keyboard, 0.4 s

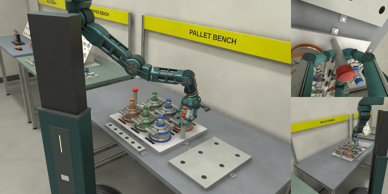R 210 671 1177, -26 96 -11, -88 -28 -38, 23, tips 0 -22 152, 18 10 150, -14 8 152. Base. Camera 764, 1 41 91, 100 -2 0

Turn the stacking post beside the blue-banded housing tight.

> e25 x17 thumb 0 8 -5 index -9 -5 -6 middle 10 -5 -8
